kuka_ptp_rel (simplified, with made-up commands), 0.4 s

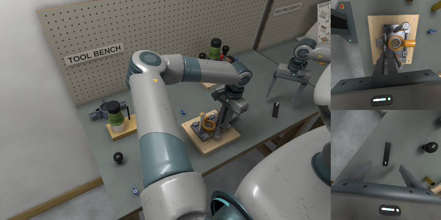R joints 106 87 -112 112 -92 84 -100, 441 -559 62, -1 0 -100, 82 58 -1, 104. L joints 98 -11 -104 94 97 -74 20, 441 -202 66, 0 0 -100, 99 12 0, 12. Torso joints 697. Base. Camera 38 309 761, 61 -34 -71, -49 -87 0

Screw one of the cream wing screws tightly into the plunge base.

R: PTP_REL {A1 0.01, A2 -0.01, A3 0.01, A4 -0.07, A5 0.04, A6 0.02, A7 -0.06}
L: PTP_REL {A1 -1.25, A2 0.01, A3 1.26, A4 -0.39, A5 -1.04, A6 -1.95, A7 -47.99}
L: GRIP(0.0)
